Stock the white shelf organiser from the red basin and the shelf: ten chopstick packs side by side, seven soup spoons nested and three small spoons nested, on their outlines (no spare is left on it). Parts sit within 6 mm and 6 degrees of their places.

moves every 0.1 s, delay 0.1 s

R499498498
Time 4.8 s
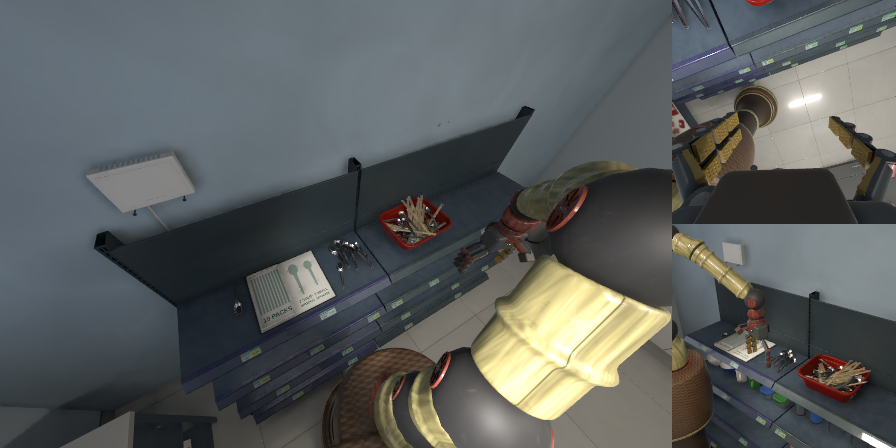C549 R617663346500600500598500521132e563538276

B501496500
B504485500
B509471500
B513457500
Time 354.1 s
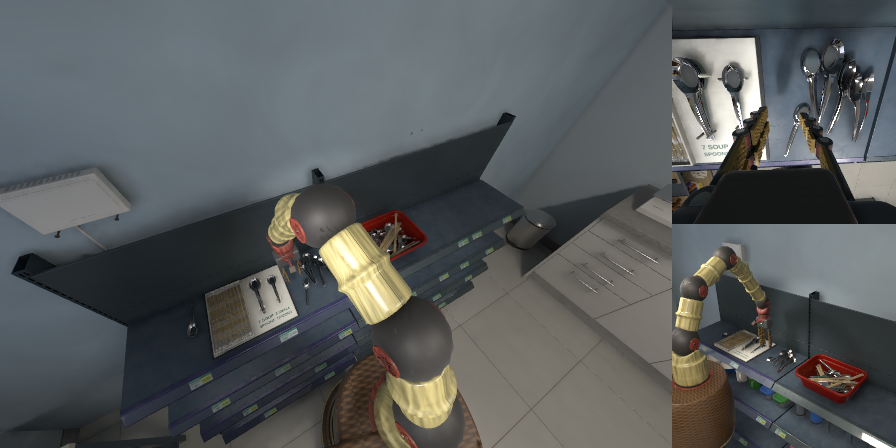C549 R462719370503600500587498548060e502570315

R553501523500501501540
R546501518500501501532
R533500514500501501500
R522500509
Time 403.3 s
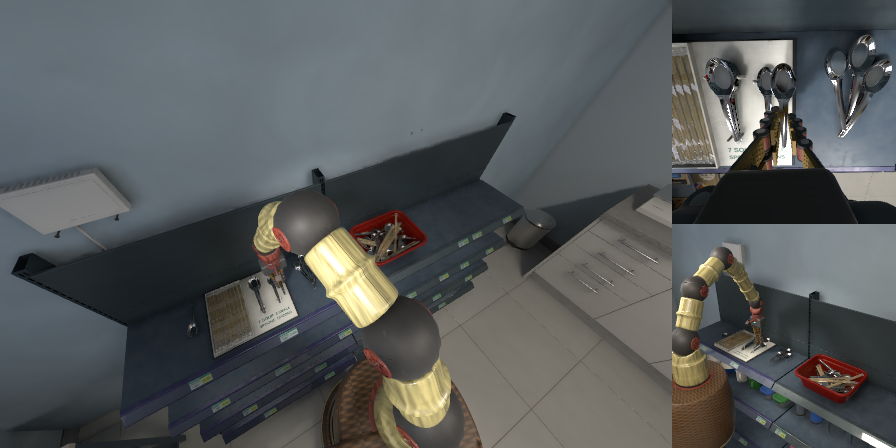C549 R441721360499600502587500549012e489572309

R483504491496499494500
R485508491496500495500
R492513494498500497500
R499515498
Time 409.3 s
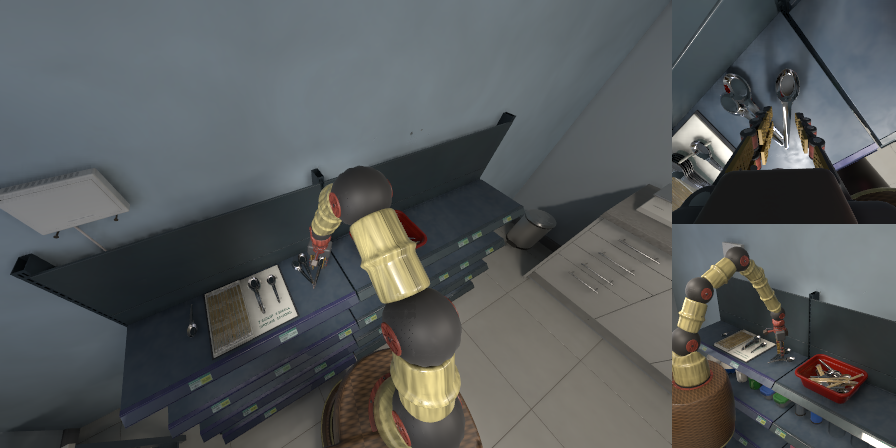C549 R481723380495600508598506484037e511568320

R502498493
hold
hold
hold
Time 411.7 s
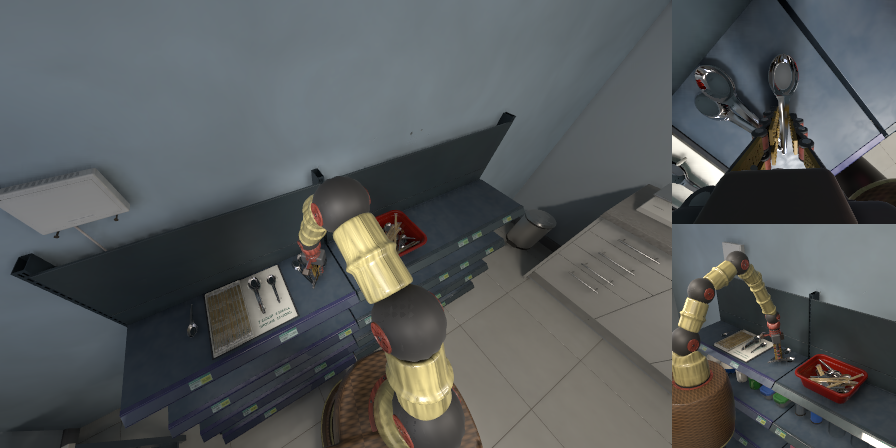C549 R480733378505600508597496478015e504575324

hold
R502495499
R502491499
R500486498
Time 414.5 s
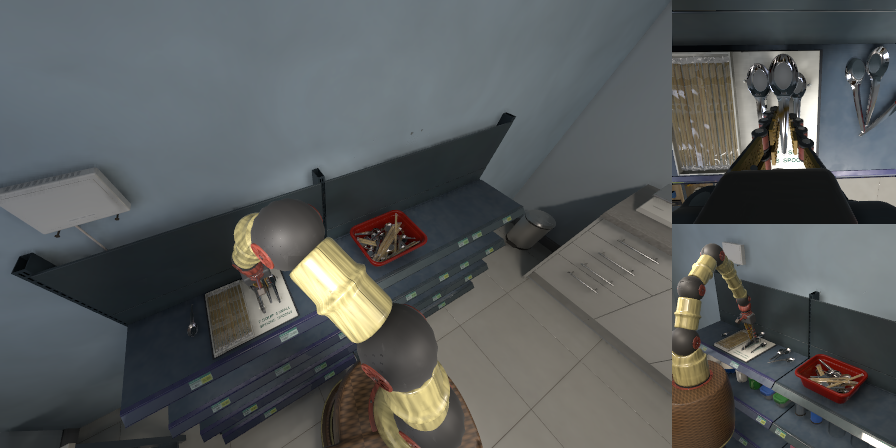C549 R427719352495599515587497549015e484569300

R494504496
hold
hold
hold
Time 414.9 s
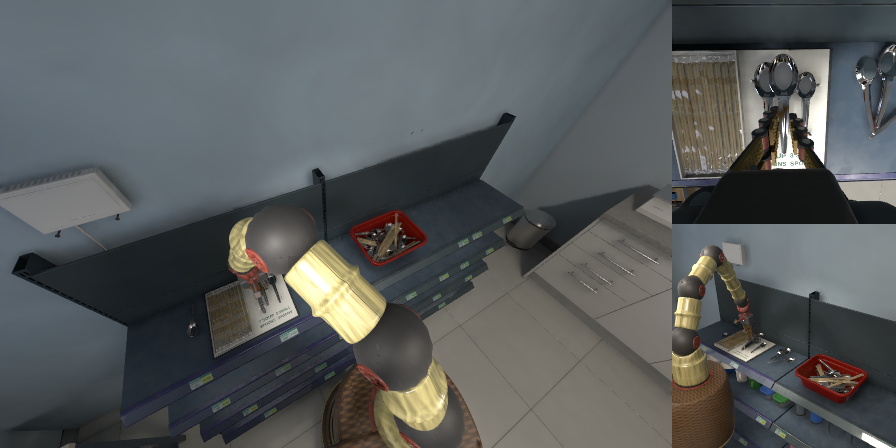C549 R425720351495599515587497549015e483570300

R502498499
hold
hold
R494499494500500498500
R487501490499499496500
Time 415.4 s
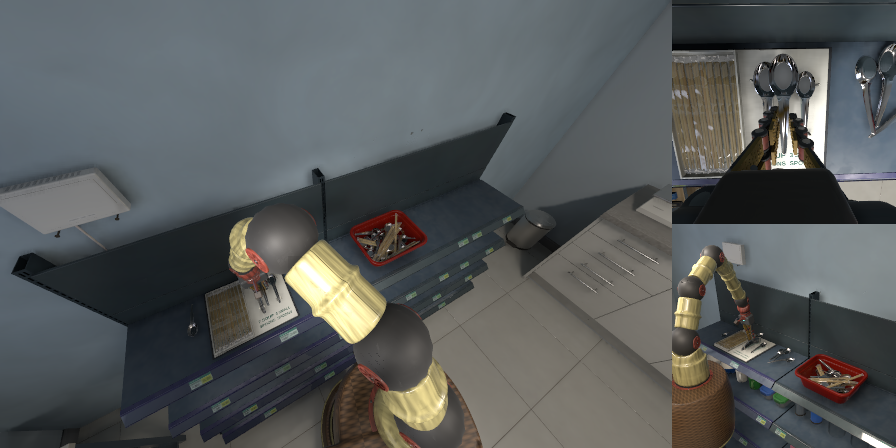C549 R425720351495599515587497549015e482571300

R486506489499499496500
R489510491499500497500
R495510494
R499507498
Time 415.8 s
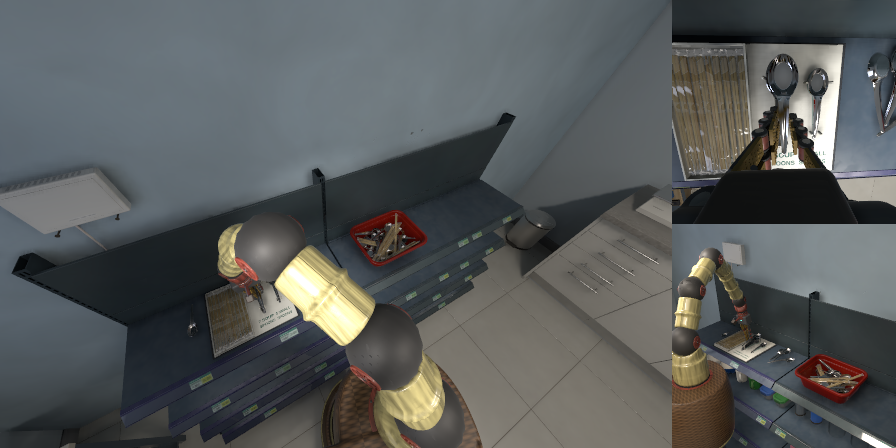C549 R419724347501599514586493550015e476576299

R502503501
R502500502500500500510
hold
R500498500
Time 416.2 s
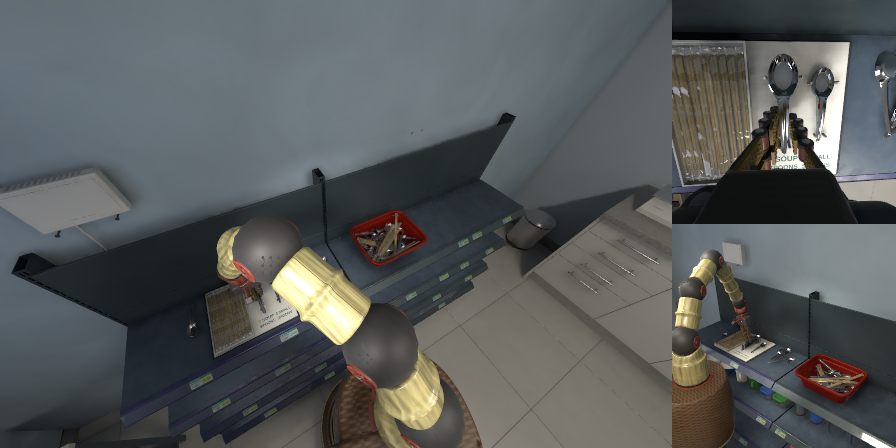C549 R419726348501599513586493550015e475577300

hold
hold
hold
R502498499
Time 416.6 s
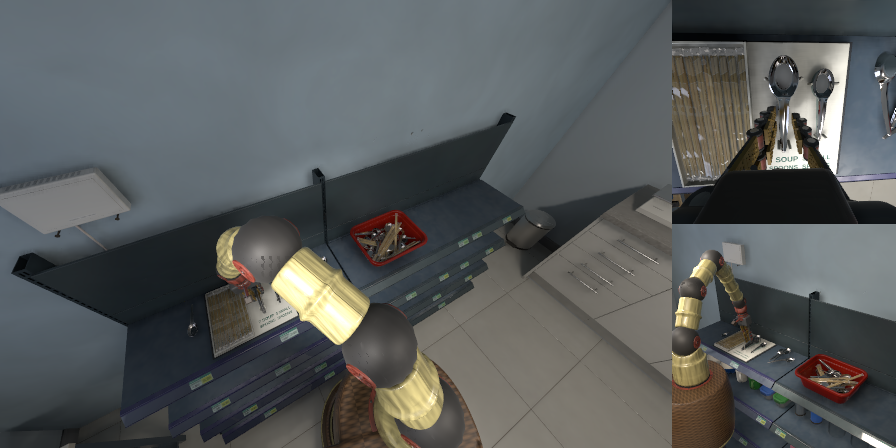C549 R419726348501599513586492550025e476577300

hold
hold
R502499499499501504500
R502499498498503508486
R503499499498503507500
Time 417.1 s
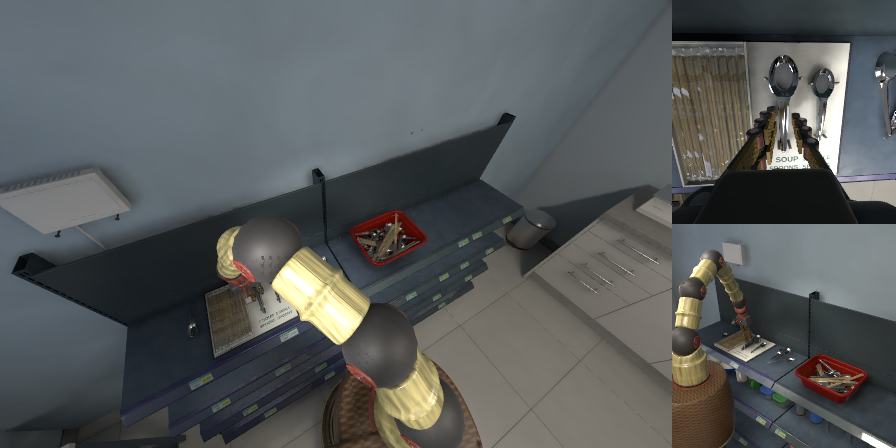C549 R419726348498599512587496549025e478576301

hold
hold
hold
hold
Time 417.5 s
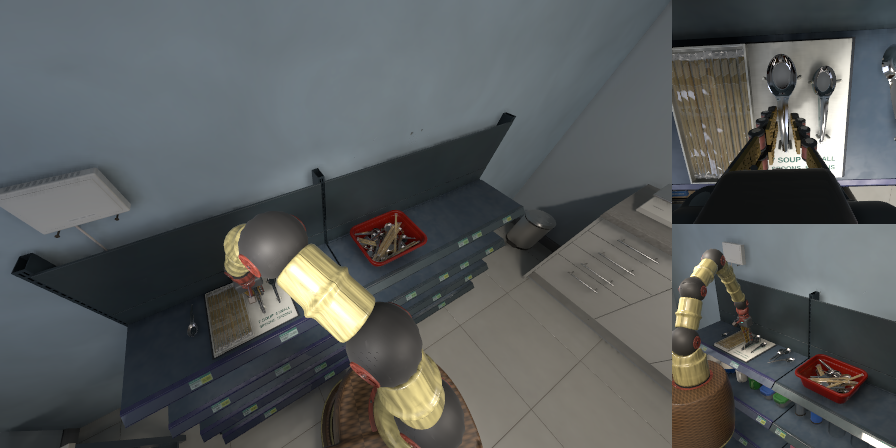C549 R419726348493599511588501547016e478576301

hold
hold
R501498499500500500494
hold
hold
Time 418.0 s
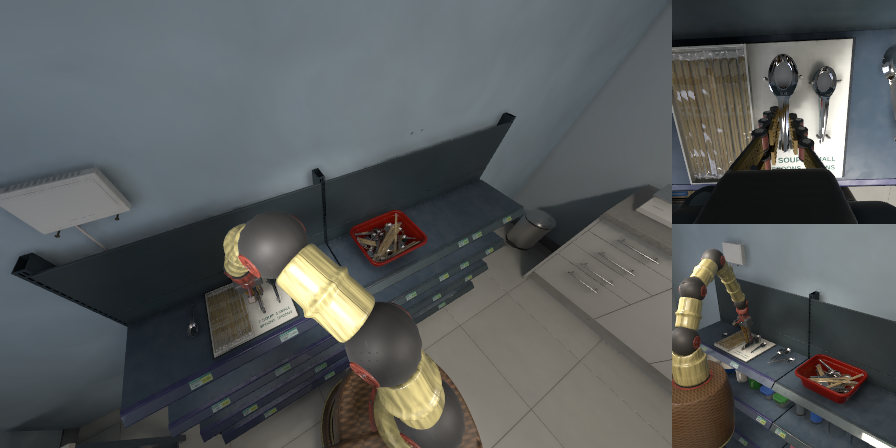C549 R419726348494599511588500548016e478576301

hold
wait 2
R502498497
R503497496
R504497495
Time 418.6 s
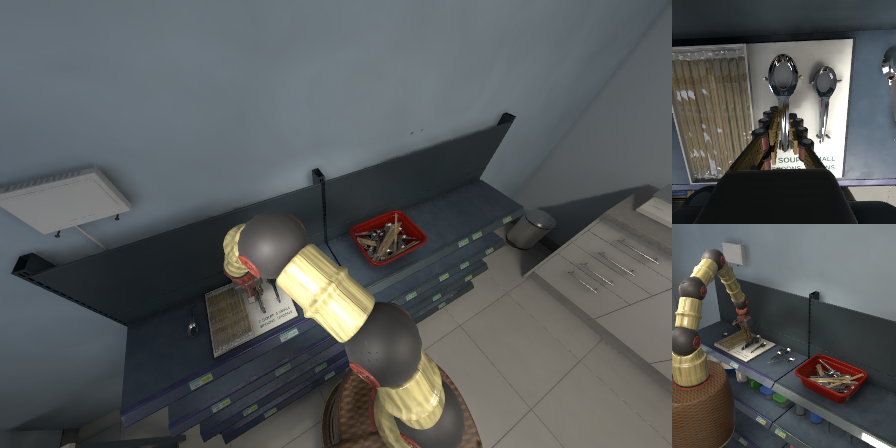C549 R419726347494599511588500548015e478575301

R503497495
hold
hold
hold
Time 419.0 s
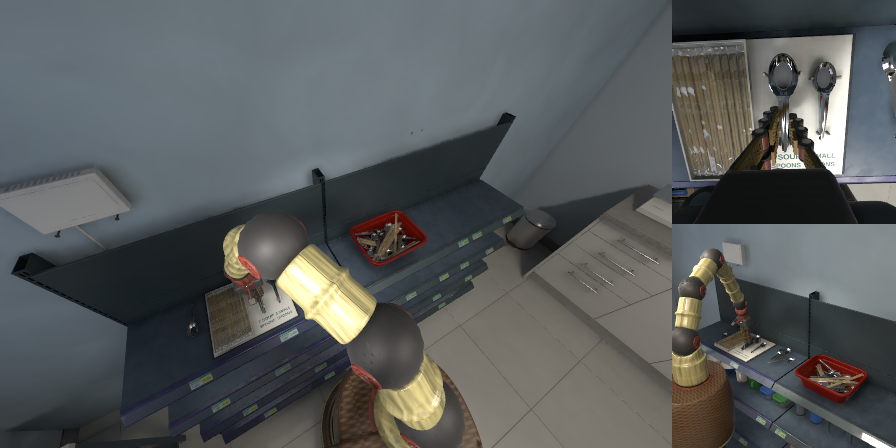C549 R420726346494599511588500548015e478575300

R502499498
R502499497
R503499496
R503499495
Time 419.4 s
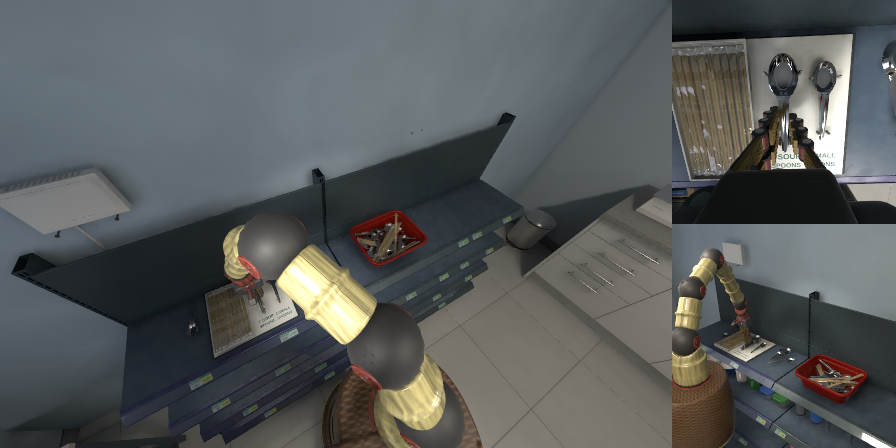C549 R420726346494599511588500548015e478575300

hold
hold
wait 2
R502499498
hold
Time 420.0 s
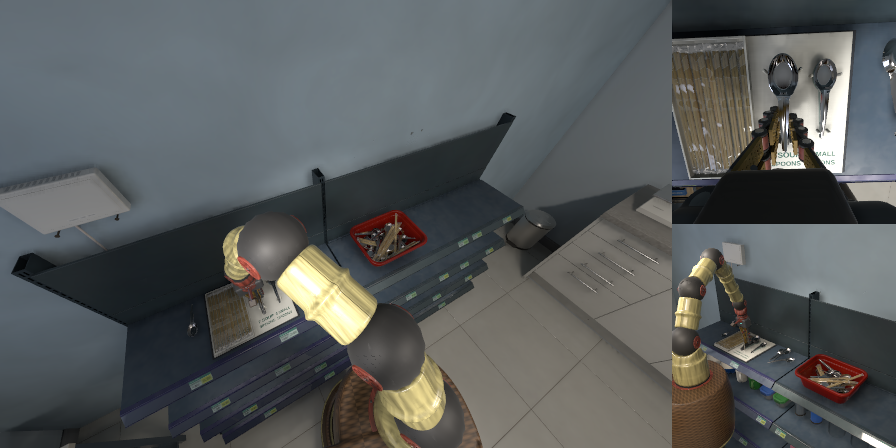C549 R420726345494599511588500548015e478574300

hold
R500499500
R499499502
R498499504
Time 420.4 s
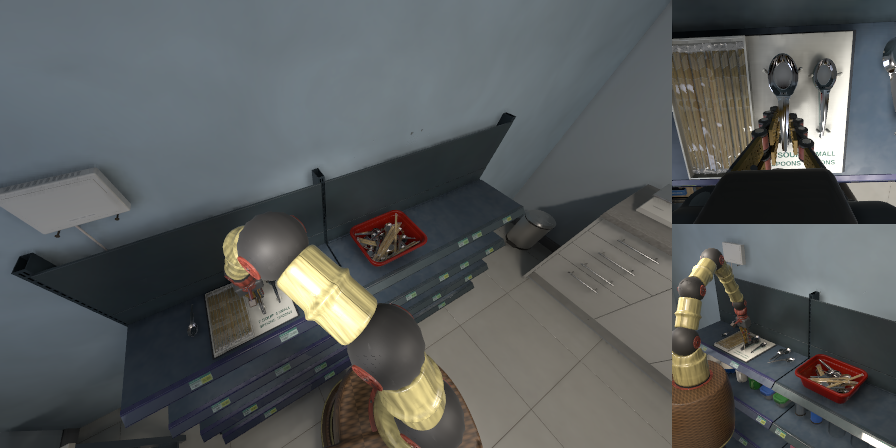C549 R420726346494599511588500548015e478575300

R498499505
R498499505
R499499504
R499499503
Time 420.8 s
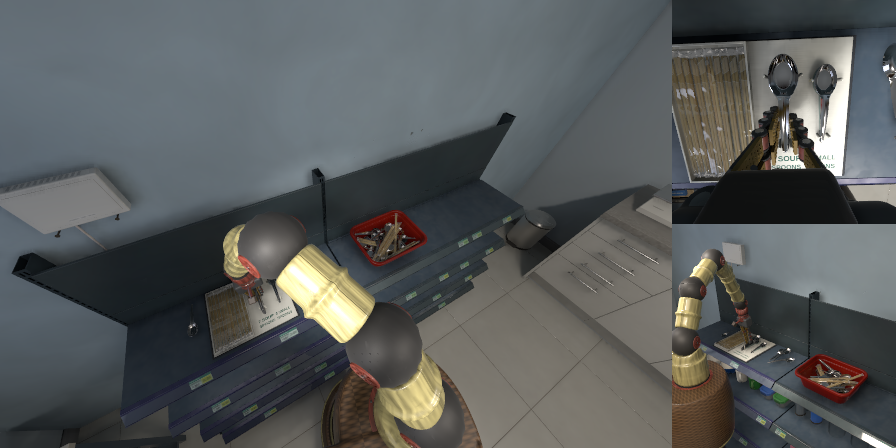C549 R419726348494599511588500548015e477576301

hold
hold
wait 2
R503499497
R504498495
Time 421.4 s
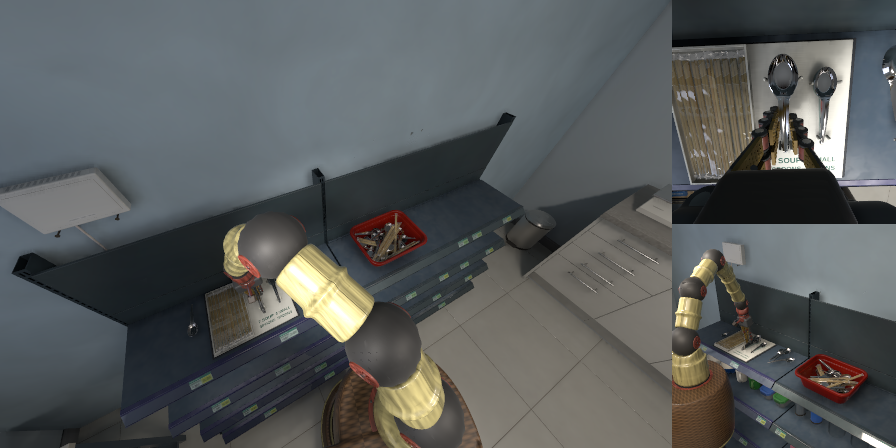C549 R419726348494599511588500548015e478576301

R505498493
R504498493
R504498494
R504498494
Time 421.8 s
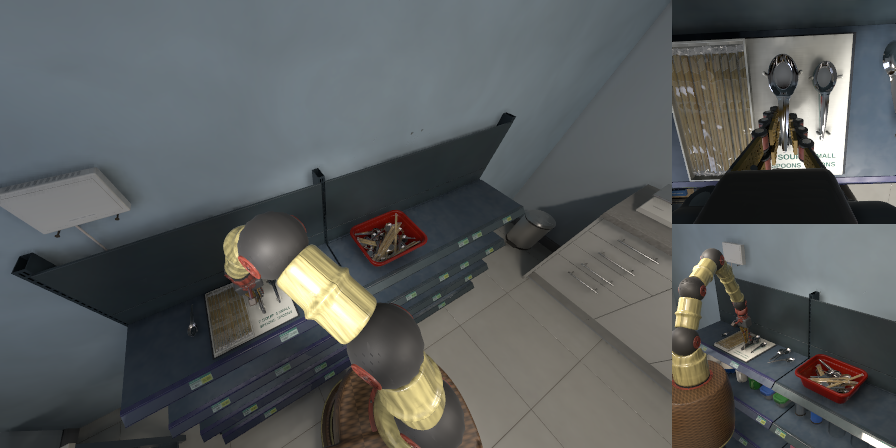C549 R420726346494599511588500548015e478575300

hold
R502498498500500500510
R501498499500500500507
hold
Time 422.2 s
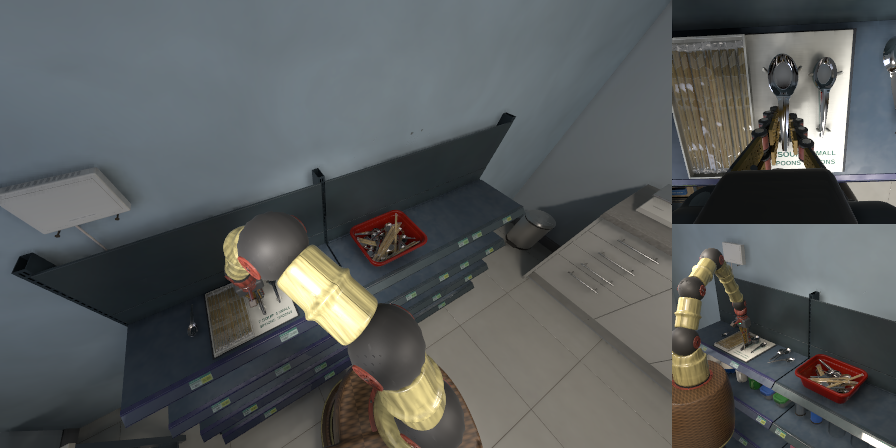C549 R421726345494599511588500548015e478574300

hold
hold
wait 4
R502497499500500500489
hold
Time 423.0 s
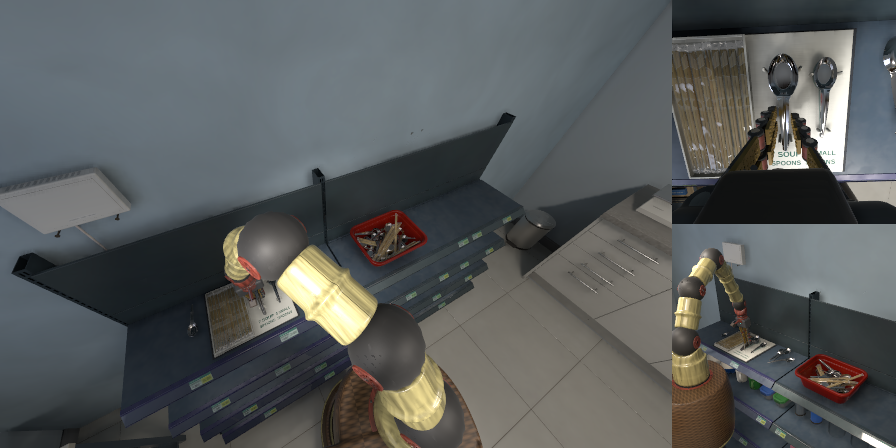C549 R421726345494599511588500547022e478574300

hold
R501498499
hold
hold
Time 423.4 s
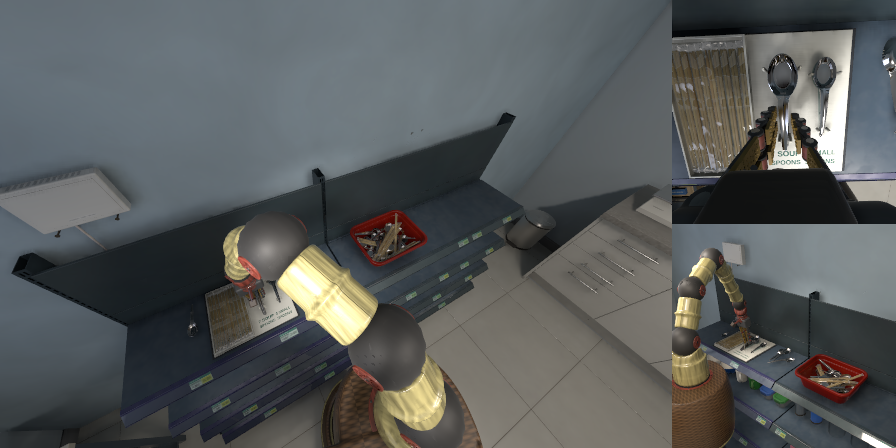C549 R421726345494599511588500547019e478574300

hold
hold
R501498499500500501495
hold
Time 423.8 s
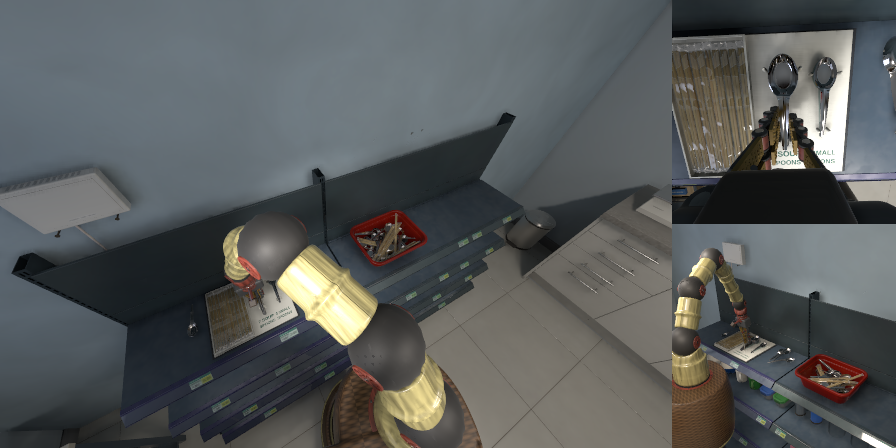C549 R421726345494599511588500548015e479574300

R501498499500500500500
hold
hold
R501497501
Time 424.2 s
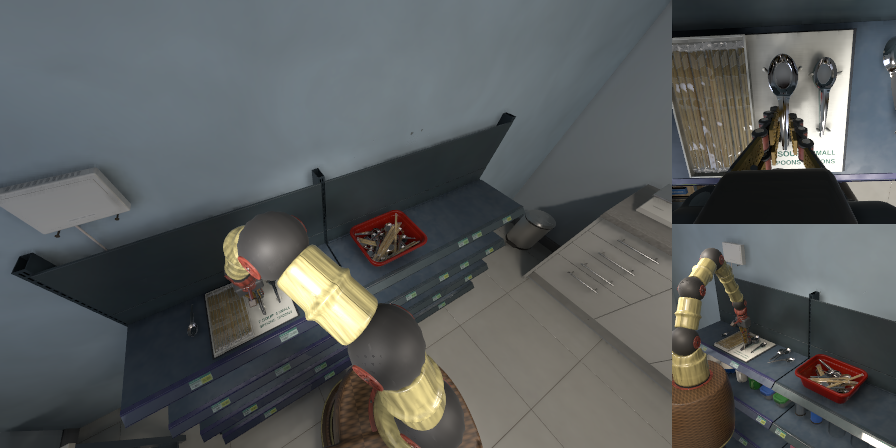C549 R420726345494599511588500548015e478574300

R500497502
R500497503
R500498503
R499498503
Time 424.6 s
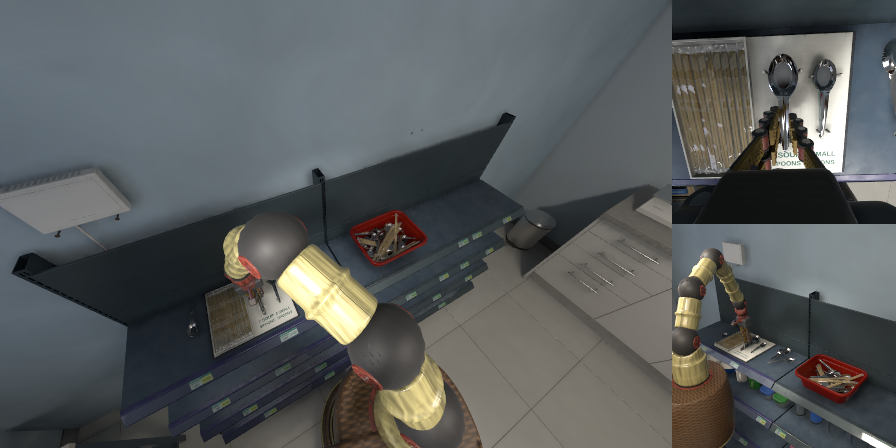C549 R420726346494599511588500548015e478575301

R499498503
R499499504
R500499504
hold
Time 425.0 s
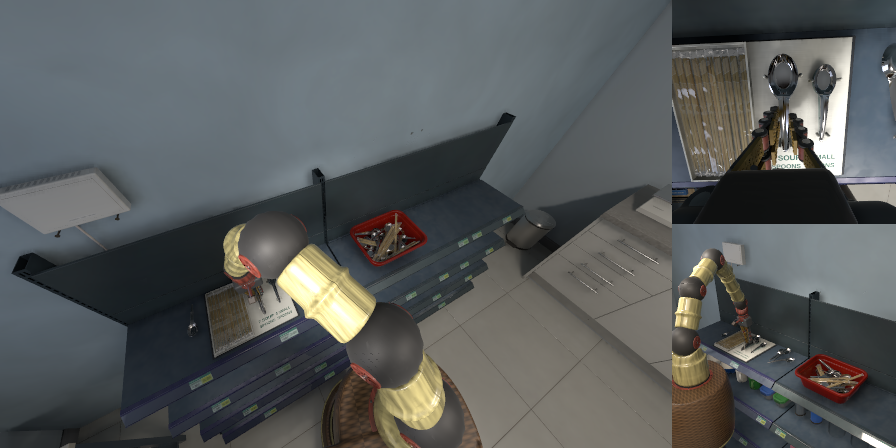C549 R419726348494599511588500548010e478575301

hold
hold
hold
R501498499
